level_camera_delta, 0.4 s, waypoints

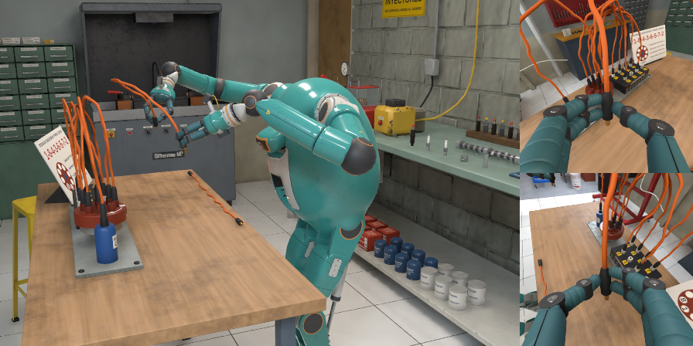R -373 281 1910, -15 65 -75, -99 -12 9, 9, tips 0 -15 144, 12 11 146, -12 12 146. L -214 280 1485, -85 46 26, 35 14 92, 10, tips 0 15 144, 12 -13 145, -12 -11 146. Base. Camera 595, 0 25 97, 100 1 0

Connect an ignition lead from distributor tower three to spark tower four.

R480493424482529498491t500525486i500479489m500480490 L443492528515482516490t500476488i500519491m500521490 B500500500
